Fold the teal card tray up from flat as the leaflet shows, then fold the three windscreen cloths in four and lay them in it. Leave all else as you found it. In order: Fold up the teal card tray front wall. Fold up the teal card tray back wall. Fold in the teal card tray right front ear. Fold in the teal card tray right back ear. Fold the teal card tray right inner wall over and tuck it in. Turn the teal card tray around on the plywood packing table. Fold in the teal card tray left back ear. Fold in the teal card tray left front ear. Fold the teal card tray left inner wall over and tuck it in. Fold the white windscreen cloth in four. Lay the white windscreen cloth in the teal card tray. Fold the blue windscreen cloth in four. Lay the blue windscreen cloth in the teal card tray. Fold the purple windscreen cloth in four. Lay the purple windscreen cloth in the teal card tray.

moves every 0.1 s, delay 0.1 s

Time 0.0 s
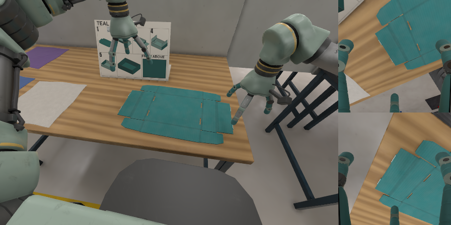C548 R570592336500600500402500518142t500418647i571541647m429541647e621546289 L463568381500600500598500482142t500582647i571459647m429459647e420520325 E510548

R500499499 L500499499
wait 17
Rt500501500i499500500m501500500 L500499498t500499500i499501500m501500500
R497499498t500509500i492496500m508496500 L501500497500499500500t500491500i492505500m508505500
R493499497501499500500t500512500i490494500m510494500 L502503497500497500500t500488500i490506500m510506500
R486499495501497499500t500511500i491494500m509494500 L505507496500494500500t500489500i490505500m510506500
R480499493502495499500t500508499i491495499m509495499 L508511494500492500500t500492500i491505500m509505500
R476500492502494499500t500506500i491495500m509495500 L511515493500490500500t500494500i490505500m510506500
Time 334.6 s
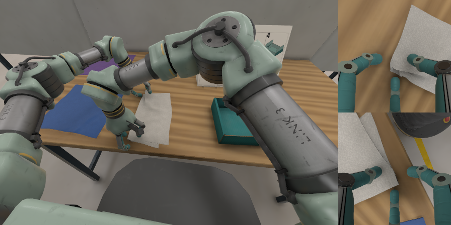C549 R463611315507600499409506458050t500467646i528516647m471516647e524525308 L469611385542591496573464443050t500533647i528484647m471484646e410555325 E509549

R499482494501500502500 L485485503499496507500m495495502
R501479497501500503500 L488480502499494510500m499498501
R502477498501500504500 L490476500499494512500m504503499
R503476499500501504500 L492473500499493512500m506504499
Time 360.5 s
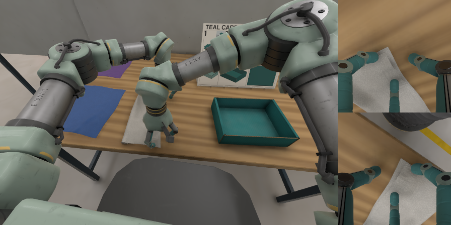C549 R491608316500600500400500505060t500465647i535519647m466520647e555521312 L493610375500600500600500494060t500535647i535480647m467480647e438545332 E509549

R504481500500484500500m503498500 L500481498500496500500i496502500m502502500
R507484502500479500500 L498483497500492500500
R509486504500475500500 L494484496500488500500m501501500
R512488505500474500500 L491485494500486500500
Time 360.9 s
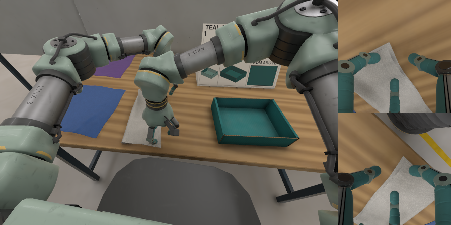C549 R493603317500600500401500487056t500465647i531518647m469518647e557518311 L493605375500600500600500500056t500535647i532482647m469482647e437542332 E509549

R514489505500473500500 L487485491500485500500
R516490506500473500500 L483486489500484500500
R517490508500473500500 L479486488500484500500
R518491509500473500500 L477487487500484500500
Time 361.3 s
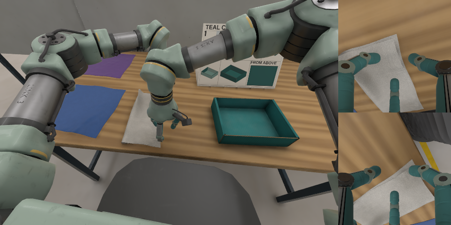C549 R497601319500600500408500460056t500465647i531518647m469518647e561516310 L488601372500600500599500516056t500535647i531482647m469482647e431540331 E509549

R518492510500473500500 L474488485500484500500
R517493510500473500500 L472489484500484500500
R516493510500473500500 L470490483500484500500
R515494511500473500500 L469490483500484500500
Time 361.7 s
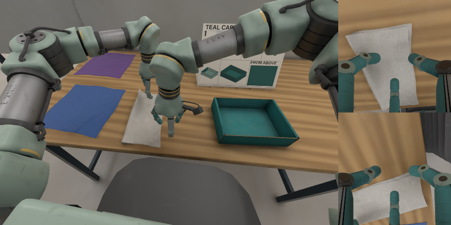C549 R502599323500600500423500436056t500465647i531518647m469518647e566515309 L480598368500600500595500532055t500535647i531482647m469482647e421538328 E509549

R513494511500473500500 L468491483500484500500
R512495511500473500500 L467491483500484500500
R510495511500473500500 L468493483500484501500
R510495512501473500500 L468494484500485501500
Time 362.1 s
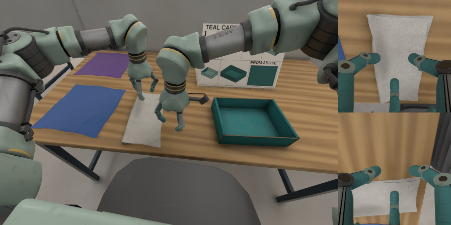C549 R506597326500600499444500417056t500465647i531518647m469518647e569514308 L470596363501600500588499547055t500535647i531482647m469482647e411537324 E509549

R509495512501473500500 L469495484499485501500
R509495513500474500500 L470496485499484500500
R509496514500473500500 L471497486500484500500
R509496515500473500500 L471498487500484500500
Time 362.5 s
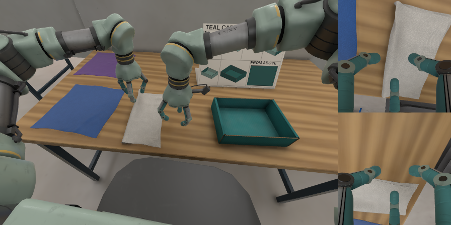C549 R508596330500600500469500405056t500465647i531518647m469518647e571514308 L461595359500600500579500561055t500535647i531482647m469482647e402538320 E509549

R509497515500473500500 L470499488500484500500
R508496515500473500500 L470499488500484500500
R508497515500473500500 L469499488500484500500
R507497516500474500500 L469499488500485500500
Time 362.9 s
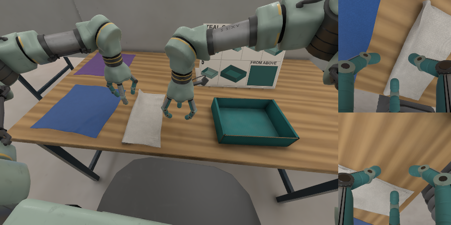C549 R510595335500600500496500400056t500465647i531518647m469518647e571515308 L452595356500600500568500573055t500535647i531482647m469482647e394539315 E509549

R507498516500474500500 L469498488500485500500
R506498516500476501500 L471498489500486500500
R504498513500480501500 L476498491500488500500
R503498510501485500500 L482498493500491501500
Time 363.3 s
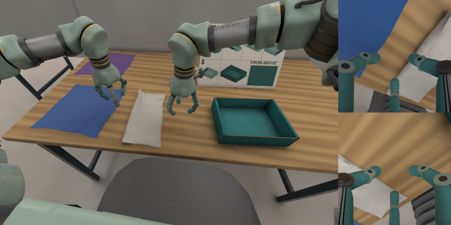C549 R512595340500600499522499402056t500465647i531518647m469518647e572516308 L443595353501600500556499583055t500535647i531482647m469482647e387540309 E509549

R502498505501491500500
hold
hold
hold
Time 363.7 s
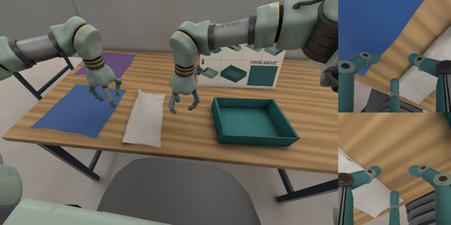C549 R512595342500600500530500404056t500465647i531518647m469518647e571516308 L440595352500600500553500585055t500535647i531482647m469482647e386540307 E509549

R501499499
hold
R500500499 L501499499
R497502500500499500500 L504502498
R492505500 L508505497500501500500
R484511502500497500500 L515512496500502500500
R477517503500496500500 L521517495500503500500
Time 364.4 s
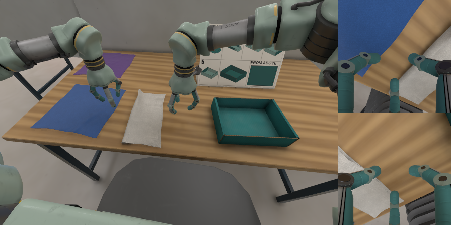C549 R511596342500600500530500405056t500465647i531518647m469518647e570517309 L441596352500600500553500585055t500535647i531482647m469482647e386541308 E509549

R470523504500494500500 L525522495500503500500
R467525504500494500500 L528524494500503500500
R466525504500493500500 L529525494500504500500
R468524504500494500500 L528524494
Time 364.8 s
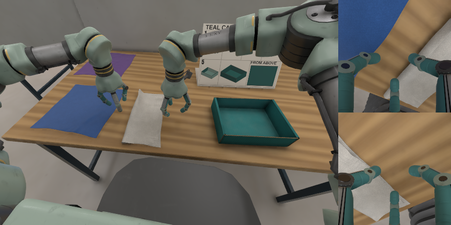C549 R502603344500600500535499406056t500465647i531518647m469518647e560523312 L448603350500600500555500583055t500535647i531482647m469482647e390544312 E509549

R475519503501495501500 L523519494500503499500
R482514502501496501500 L517513496
R490507501 L510507497
L505503498500501500500
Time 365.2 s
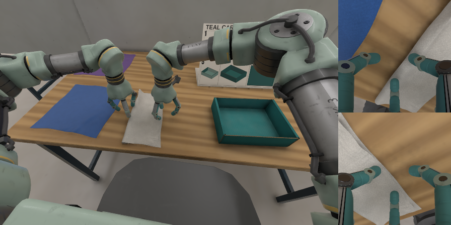C549 R495609345500600500540500409055t500465647i531518647m469518647e554527314 L455609349500600500558500582055t500535647i531482647m469482647e394548315 E509549

R499500499500500500500
R500499499
hold
hold
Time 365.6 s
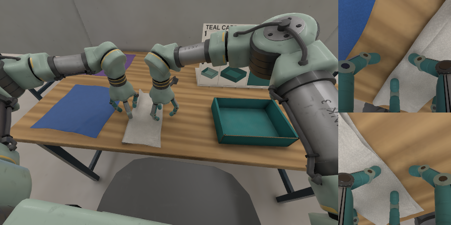C549 R494609345500600500541500409055t500465647i531518647m469518647e553528314 L455610349500600500558500581055t500535647i531482647m469482647e394548315 E509549

R501500499 L501500499
R501502499 L501501499
R500505499 L502504499
R500507499 L502506499
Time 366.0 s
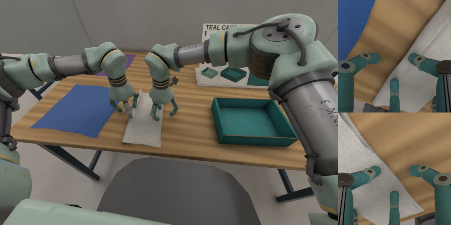C549 R494610345500600500541500409055t500465647i531518647m469518647e553528314 L456610349500600500558500581055t500535647i531482647m469482647e394548315 E509549

R500508498 L503508499
R500508498 L503508498
R500507498 L503507499
R500505499 L502505499
